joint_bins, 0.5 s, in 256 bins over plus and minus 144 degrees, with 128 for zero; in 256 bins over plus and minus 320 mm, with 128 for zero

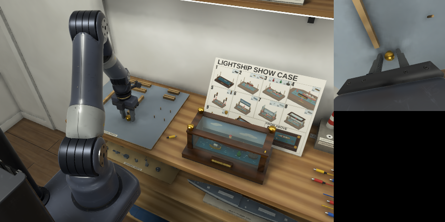R joints -23 50 94 0 36 21, 460 169 26, 0 0 -100, 2 -100 0, 40. Torso joints 575. Base. Camera -259 -485 877, 64 40 -66, 48 -88 -6

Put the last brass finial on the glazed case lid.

128 128 128 128 128 128 0 128 128 128 128
